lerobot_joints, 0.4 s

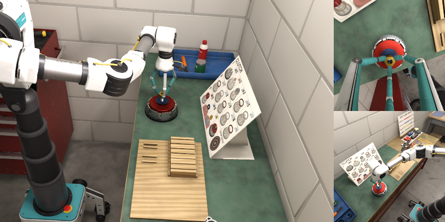R joints 72 -10 -86 70 71 -90 -137, 542 227 111, 0 0 -100, -81 -59 0, 23, tips 0 -16 198, 16 10 199, -16 10 199. Torso joints 498. Base. Camera 531 -932 977, 2 77 -64, 100 2 7
{"j1.pos": 72.2, "j2.pos": -9.9, "j3.pos": -86.4, "j4.pos": 70.1, "j5.pos": 70.8, "j6.pos": -90.1, "j7.pos": -136.9, "grip.pos": 13, "thumb_x.pos": 0.0, "thumb_y.pos": -16.4, "thumb_z.pos": 197.8, "index_x.pos": 16.0, "index_y.pos": 10.2, "index_z.pos": 199.0, "middle_x.pos": -15.6, "middle_y.pos": 10.0, "middle_z.pos": 199.2, "t1.pos": 498.3, "forward.pos": 0.0, "left.pos": 0.0, "turn_left.pos": 0.0}

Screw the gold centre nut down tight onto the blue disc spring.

{"j1.pos": 71.4, "j2.pos": -10.5, "j3.pos": -87.0, "j4.pos": 68.8, "j5.pos": 70.3, "j6.pos": -89.1, "j7.pos": -138.0, "grip.pos": 22, "thumb_x.pos": 0.0, "thumb_y.pos": 13.9, "thumb_z.pos": 185.0, "index_x.pos": -27.5, "index_y.pos": -14.8, "index_z.pos": 174.2, "middle_x.pos": 27.3, "middle_y.pos": -15.8, "middle_z.pos": 174.3, "t1.pos": 498.3, "forward.pos": 0.0, "left.pos": -0.1, "turn_left.pos": 0.0}
